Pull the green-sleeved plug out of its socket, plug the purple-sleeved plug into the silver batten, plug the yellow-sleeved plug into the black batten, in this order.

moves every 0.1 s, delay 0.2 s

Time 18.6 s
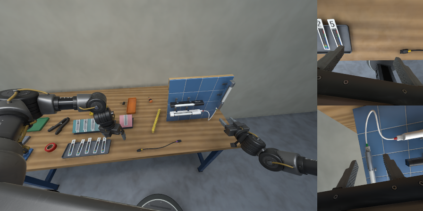C546 R608650362493518598400501492056e643593262 L430666336500600500599500487110e378573317

R502511519511500500500e474528516
R500507514504500500500
R500503509
hold
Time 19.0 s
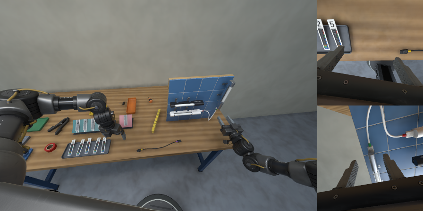C546 R609654370491500600400500491056e633606267 L430666336500600500599500487110e378573316

hold
hold
hold
hold
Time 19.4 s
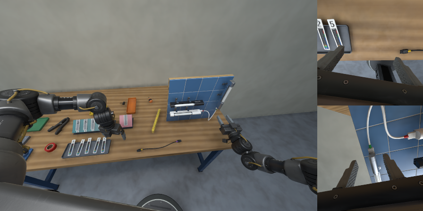C546 R609655371492500600400500492056e632607268 L430666336500600500599500487110e378573317

R498499500
hold
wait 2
R499500509500500500482
R498500520
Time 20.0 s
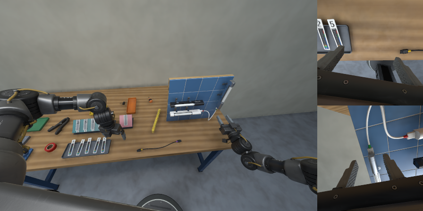C546 R609655371492500600400500492056e632607268 L430666336500600500599500487110e378573317

R496499531500499500500
R496499536
R496499533500499500500
R498499525
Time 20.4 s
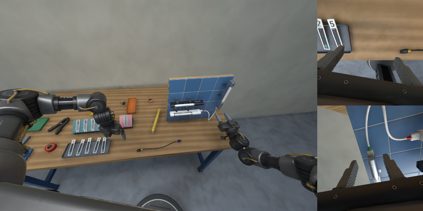C546 R608654380491500600400500491055e626608274 L430666336500600500599500487110e378573317

R499499516
R499499510e492499509
R499500505
hold
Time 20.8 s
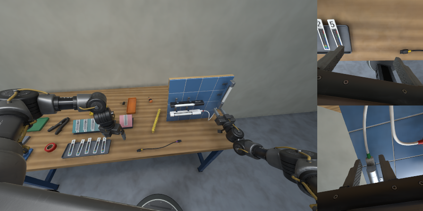C546 R607654390490500599401500490038e621610279 L430666336500600500599500487110e378573316

R500501500
R500500500500500500462
hold
R500500499
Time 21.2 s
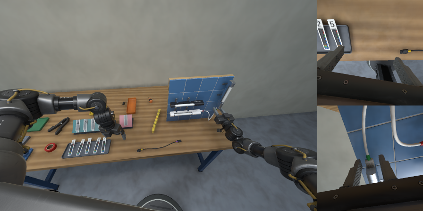C546 R607654391490500599401500490038e621610280 L430666336500600500599500487110e378573316

hold
hold
hold
hold
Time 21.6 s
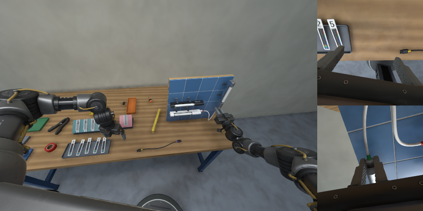C546 R607654391490500600400500490017e621610280 L430666336500600500599500487110e378573316

hold
R499502499
R499504499
R499507499
R499510499
R499514499
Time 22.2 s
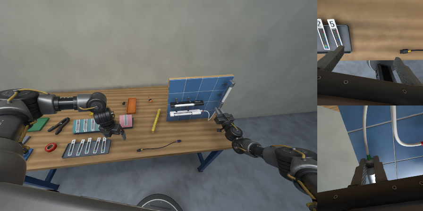C545 R607654391490498600400500490017e620611280 L430666336500600500599500487110e378573317

R499516499
R500516499
R501511500499500500500
R499511496493500499500
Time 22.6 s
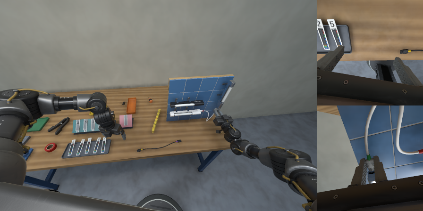C546 R607660390490500599401500490017e616614279 L430666336500600500599500487110e378573316

R498512491485500498500
R499516486478500498500
R498521483473499497500e533457501
R497526486470499497500
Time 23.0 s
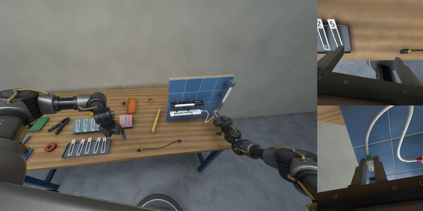C546 R607665388490518598400500490017e624607278 L430666336500600500599500487110e378573317

R497530491469499497500
R496535498469500496500
R497538503470500496500
R498536506474500497500
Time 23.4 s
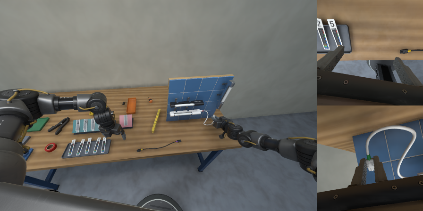C546 R605677384491556583401500489017e628595283 L430666336500600500599500487110e378573317

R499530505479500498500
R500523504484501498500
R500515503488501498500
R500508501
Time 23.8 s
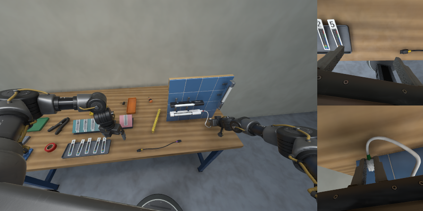C546 R605690386493578562401500489017e615596294 L430666336500600500599500487110e378573316

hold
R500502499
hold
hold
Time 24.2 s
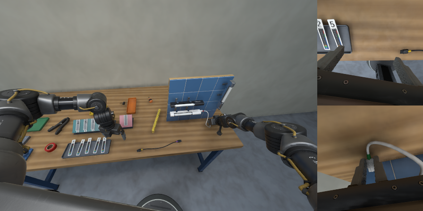C546 R605692386494582558401500490017e611596297 L430666336500600500599500487110e378573317

R500501499500500500521
hold
hold
hold
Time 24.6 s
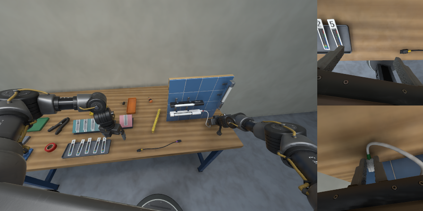C546 R605692386494582557401500490029e611596297 L430666336500600500599500487110e378573316

hold
hold
hold
R501494494e510491499
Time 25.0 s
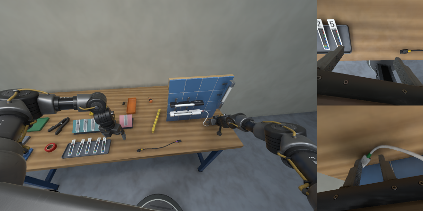C546 R605692386494582558401500490038e611596297 L430666336500600500599500487110e378573317

R502487485
R503479474
R503473466
R497468459498495500500
